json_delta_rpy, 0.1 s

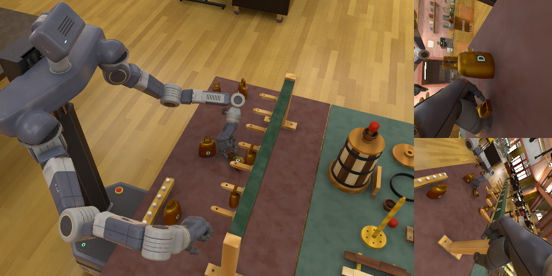R 639 -300 305, 34 1 -94, -3 100 0, 18, tips 15 24 125, 15 70 125, 6 43 74, -10 40 66, -22 39 60. L 558 274 24, 52 -38 -77, 59 81 0, 22, tips 15 -20 125, 15 -72 126, 7 -43 74, -10 -40 66, -21 -39 59. Base. Camera 815 -703 1256, -24 62 -75, 93 36 0

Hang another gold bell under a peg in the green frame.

{"left": {"position": {"x": -0.6, "y": 0.7, "z": -1.2}, "grip": 0.16, "thumb": {"thumb_x": 0.1, "thumb_y": -4.0, "thumb_z": -0.3}, "index": {"index_x": 0.1, "index_y": 2.7, "index_z": 0.0}}}
